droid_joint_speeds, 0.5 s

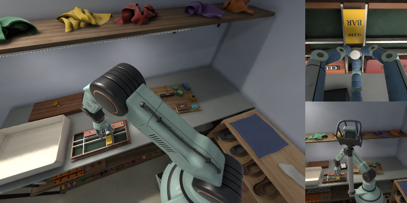R joints -41 50 89 4 41 -22, 395 382 70, -10 4 -99, 50 87 -2, 19, tips 0 -20 147, 16 10 147, -12 8 145. Torso joints 321. Base. Head -19 53. Camera 39 186 765, 57 -19 -80, -32 -95 0

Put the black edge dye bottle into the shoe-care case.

[0.00, 0.01, 0.00, 0.00, -0.01, 0.00, 0.97, 0.000, -0.006, 0.003, 0.009, 0.005, 0.006, -0.008, 0.005, 0.004, 0.000, 0.000, 0.000, 0.000, 0.00, 0.00]
